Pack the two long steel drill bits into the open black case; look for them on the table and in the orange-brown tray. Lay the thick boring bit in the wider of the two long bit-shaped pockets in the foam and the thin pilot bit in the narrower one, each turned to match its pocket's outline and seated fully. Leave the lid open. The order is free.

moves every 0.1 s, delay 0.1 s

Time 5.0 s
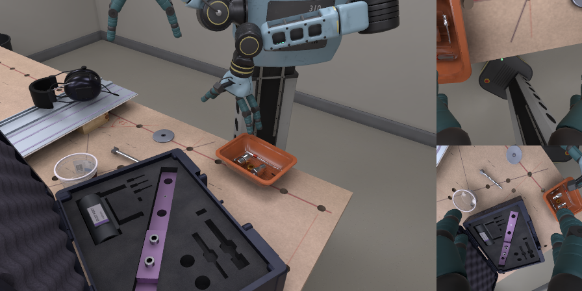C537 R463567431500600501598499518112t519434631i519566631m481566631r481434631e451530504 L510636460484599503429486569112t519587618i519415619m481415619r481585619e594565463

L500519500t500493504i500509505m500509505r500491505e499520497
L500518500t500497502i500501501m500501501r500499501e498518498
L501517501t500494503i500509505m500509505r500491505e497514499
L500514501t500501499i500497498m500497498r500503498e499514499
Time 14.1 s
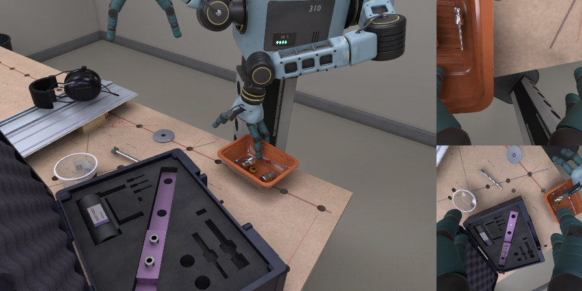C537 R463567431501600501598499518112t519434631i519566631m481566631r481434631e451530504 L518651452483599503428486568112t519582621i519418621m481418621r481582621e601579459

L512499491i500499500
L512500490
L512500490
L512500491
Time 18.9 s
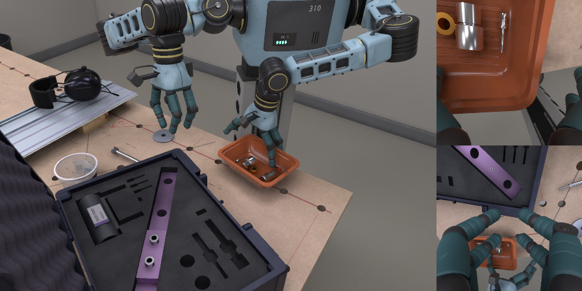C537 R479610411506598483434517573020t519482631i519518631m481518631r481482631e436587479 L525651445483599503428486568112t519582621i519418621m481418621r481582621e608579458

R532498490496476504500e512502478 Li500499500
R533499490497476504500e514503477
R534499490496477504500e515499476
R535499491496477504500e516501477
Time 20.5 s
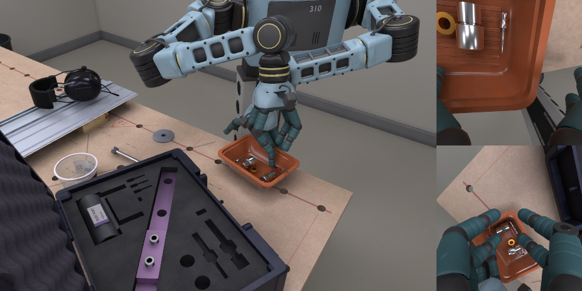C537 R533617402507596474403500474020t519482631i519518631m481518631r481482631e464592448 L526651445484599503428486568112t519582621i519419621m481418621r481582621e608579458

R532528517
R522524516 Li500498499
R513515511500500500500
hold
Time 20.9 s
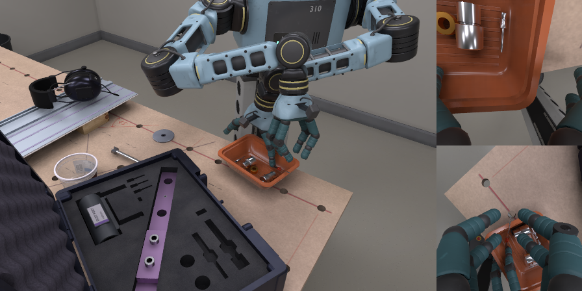C537 R544626407508596473404500471020t519482631i519518631m481518631r481482631e470596445 L525651445483599503428486568112t519582621i519417620m481418621r481582621e608579458

hold
hold
hold
Li500500501
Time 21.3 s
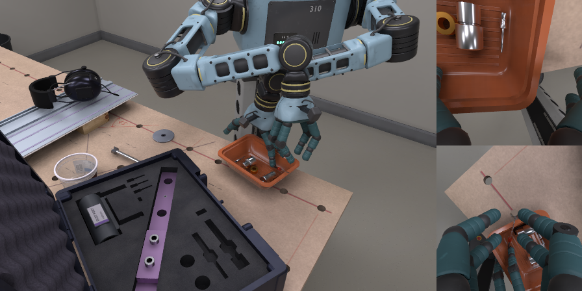C537 R545627408508596473404500471020t519482631i519518631m481518631r481482631e471597445 L525651445483599503428486568112t519582621i519417620m481418621r481582621e608579458

hold
R501498502 Li500501501
hold
hold
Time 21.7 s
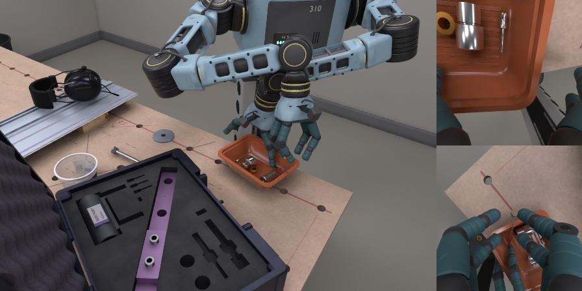C537 R545627408508596474404500471020t519482631i519518631m481518631r481482631e471597445 L525651445483599503428486568112t519582621i519417621m481418621r481582621e608579458

Li500501500
hold
Li500501500
Li500501500
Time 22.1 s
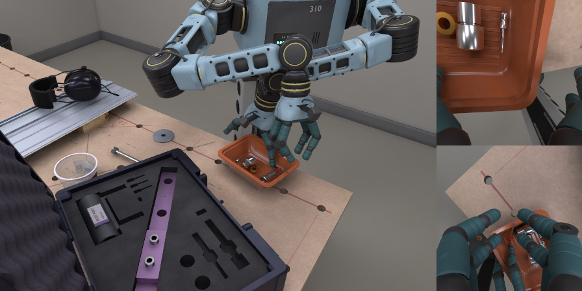C537 R545627408508596474404500471020t519482631i519518631m481518631r481482631e471597445 L526651445483599503428486568112t519582621i519417621m481418621r481582621e608579458

R501501500
R500504499500502500500 Li500501500
R498508497500504500500
R497511495500507500500
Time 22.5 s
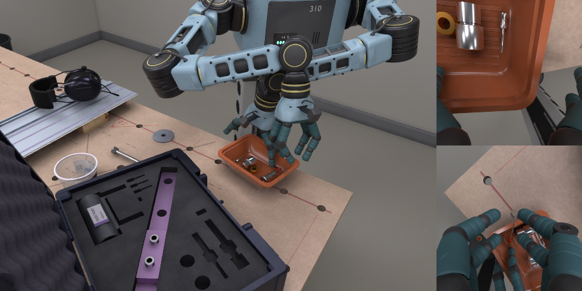C537 R544628407508596473404500472020t519482631i519518631m481518631r481482631e471597445 L525651445483599503428486568112t519582621i519419621m481418621r481582621e608579458

R497514494500509500500
R498516493500511500500
R499517494500510500500 Li500499499
R499516495 Li500498499
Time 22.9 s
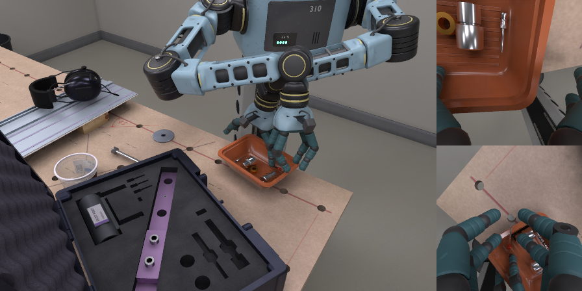C537 R543633405505596473402500482020t519482631i519518631m481518631r481482631e471598445 L525651445483599503428486568112t519582621i519419621m481418621r481582621e608579458

R500513496499503500500
R500511497
R501508498 Li500498499
R501504500
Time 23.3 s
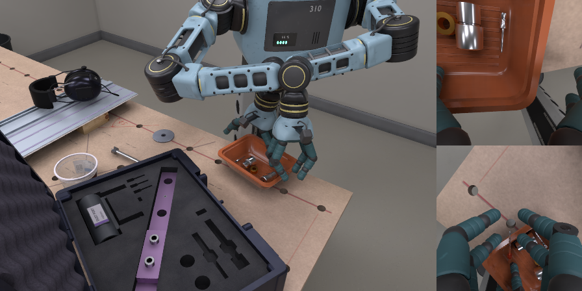C537 R543638403504596473401500486020t519482631i519518631m481518631r481482631e472600446 L525651445483599503428486568112t519582621i519418621m481418621r481582621e608579458

hold
hold
hold
Rt500505500i500495500m500495500r500505500
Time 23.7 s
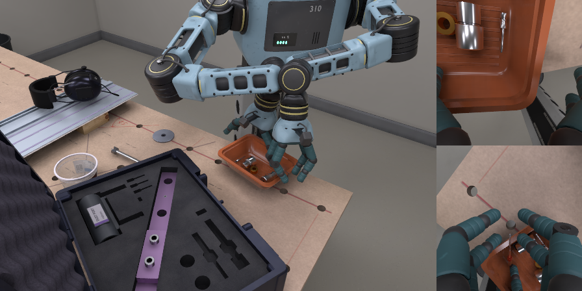C537 R543638403504596472401500486020t519482631i519518631m481518631r481482631e472601446 L525651445483599503428486568112t519582621i519417620m481418621r481582621e608579458

hold
Rt500506500i500495500m500495500r500505500
Rt500506500i500495500m500495500r500505500
Rt500506500i500495500m500495500r500505500
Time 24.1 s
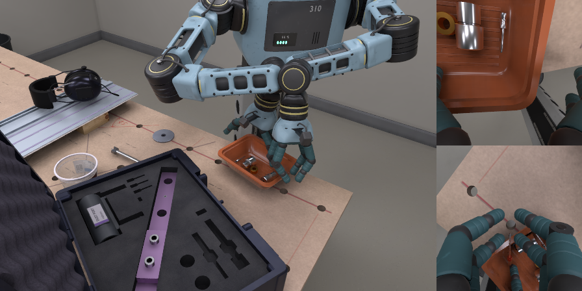C537 R543638403504596472401500486008t519489631i519513631m481513631r481487631e472601446 L525651445483599503428486568112t519582621i519417620m481418621r481582621e608579458

Rt500506500i500495500m500495500r500505500 Li500500501
Rt500505500i500495500m500495500r500505500
Ri500495500m500495500r500505500
Rt500502499i500499499m500499499r500501499 Li500501500
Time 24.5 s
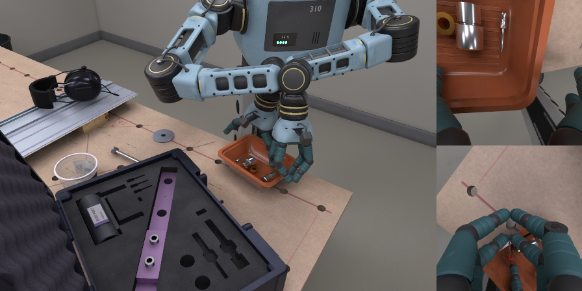C537 R543638403504596472401500486000t519494632i519508631m481509631r481492631e472601446 L525651445483599503428486568112t519582621i519417621m481418621r481582621e608579458

Rt500504498i500494497m500494497r500506497
R501497501i500496497m500495497r500505497
R501493500i500495498m500495498
R501486499r500505498
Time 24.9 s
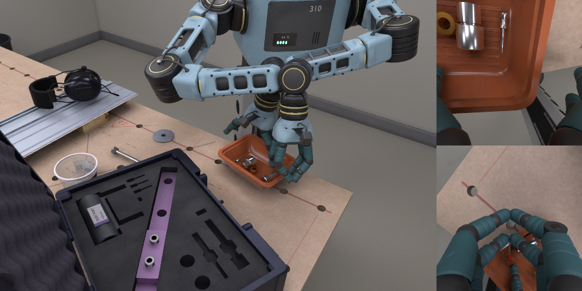C537 R543637403504596472401500486000t519495631i519508631m481508631r481492631e472600446 L525651445483599503428486568112t519582621i519418621m481418621r481582621e608579458

R501480498
R501477498
R502476498
R501478498i500495498
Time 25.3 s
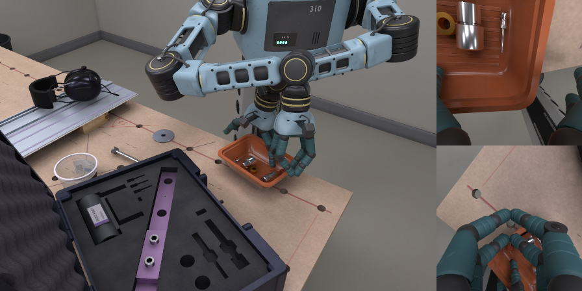C537 R543631402504596472401500486000t519495631i519508631m481508631r481492631e473598445 L525651445483599503428486568112t519582621i519418621m481418621r481582621e608579458

R501481498
R501486499
hold
Ri500496498
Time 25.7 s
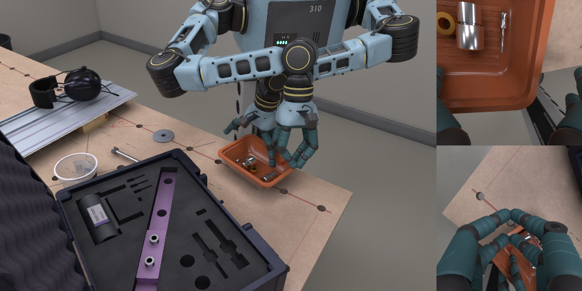C537 R543626401504596472401500486000t519495631i519508631m481508631r481492631e474596444 L525651445483599503428486568112t519582621i519418621m481418621r481582621e608579458

Li500501501
hold
hold
hold
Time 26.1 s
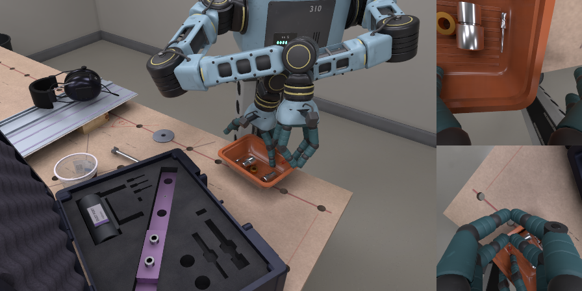C537 R543625401504596472401500486000t519495631i519508631m481508631r481492631e474595443 L525651445483599503428486568112t519582621i519418621m481418621r481582621e608579458

hold
R501493500 L500492502
R500485499t500502498 L500484503i500501500
R498474495e501483496 L500472504
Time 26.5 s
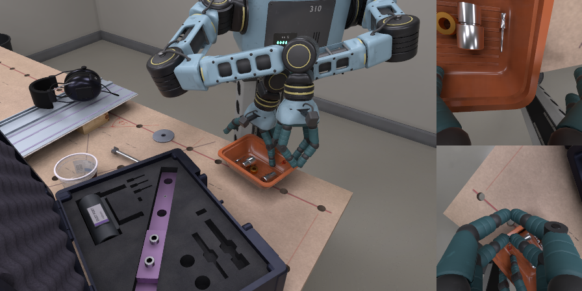C537 R543624400504596472401500486000t519495631i519508631m481508631r481492631e474595443 L525649445483599503428486568112t519582621i519418621m481418621r481582621e608578458

R495467492500499500500t500502499e499476496 L502463505
R490461485498497501500e500475496 L507454506i500499500
R485458480497495501500e497473498 L515449506
R480459473496493502500e494472500 L527451507i500499500
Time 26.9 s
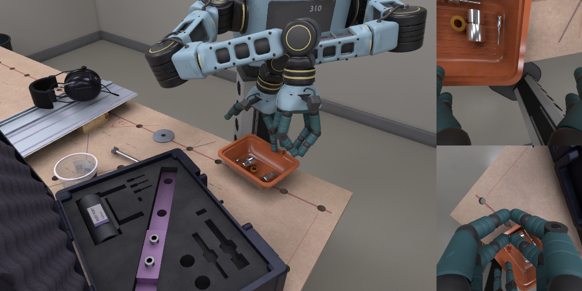C537 R541614397504596472401499484000t519495631i519508630m481508631r481492631e474589442 L526637446483599503428486568112t519582621i519418621m481418621r481582621e609573458

R476462468495493502500e492473501 L539455508
R472469464495492502500 L549464508
R469474461495492502500 L555471507
R468480458495492503500i500497499 L559479506501500499500
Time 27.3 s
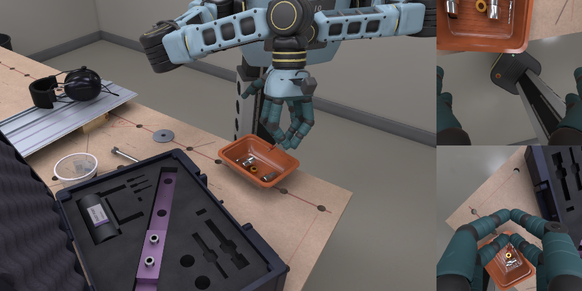C537 R531601384505594467403496474000t519495631i519508630m481508631r481492631e471579443 L541622448483598502428486568112t519582621i519418621m481418621r481582621e626564461

R467485457494493503500t500502499 L561485506
R466492456495493503500 L562490506
R465497456495494502500 L563494506
R465503456495494502500 L563497506
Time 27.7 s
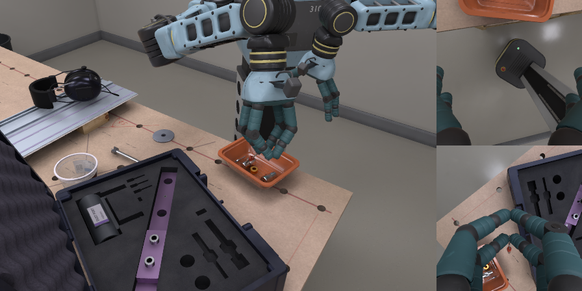C537 R521597370506593464406493467000t519495631i519508631m481508631r481492631e471577443 L559617449483598502428486568112t519582621i519418621m481418621r481582621e641563465

R466508456496495502500 L562498505e549505531
R468514458496496502500 L558499505e545505533
R470518461497498502500 L552500504e537505531
R473520466 L543501504e529505527
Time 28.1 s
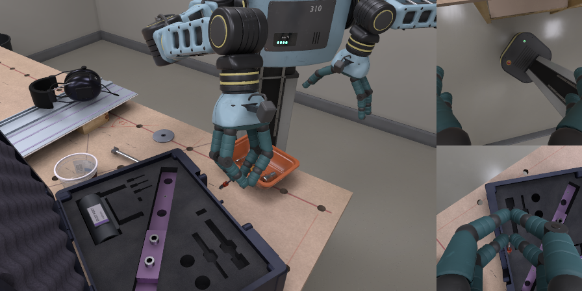C537 R509600355506592461408490462000t519495631i519508631m481508631r481492631e473576442 L579617450483598503428486568112t519582621i519418621m481418621r481582621e658565475

R478520472 L533501503
R484518479 L521501502
R489515485
R494510492
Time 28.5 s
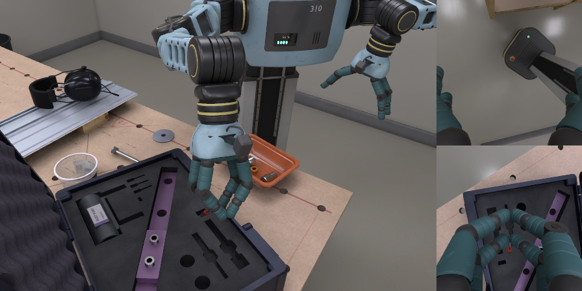C537 R502606346506591460408489462000t519495631i519508631m481508631r481492631e479576440 L590617451483599503428486568112t519582621i519418621m481418621r481582621e667567483

hold
R499501501 L500500502
hold
hold
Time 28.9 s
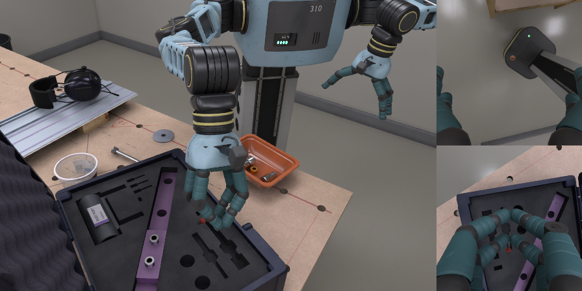C537 R501608344506591459408489462000t519495631i519508631m481508631r481492631e481576439 L590617451484599503428486568112t519582621i519418621m481418621r481582621e667567483

hold
hold
hold
hold
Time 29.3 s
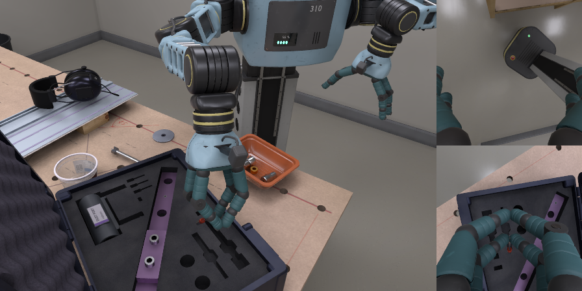C537 R501608344506591459408489462000t519495631i519508631m481508631r481492631e481576439 L590617451484599503428486568112t519582621i519418621m481418621r481582621e667567483

L499500501
hold
hold
hold
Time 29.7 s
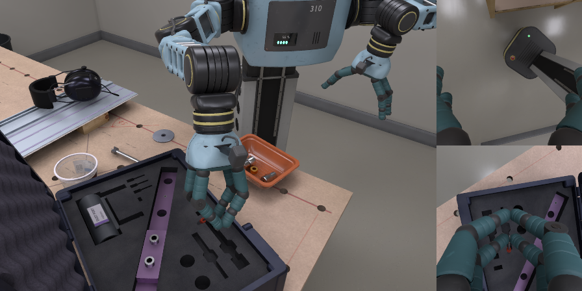C537 R501608344506591459408489462000t519495631i519508631m481508631r481492631e481576439 L590617451484599503428486568112t519582621i519418621m481418621r481582621e667567483

hold
R500502502
R499504502
R499507502
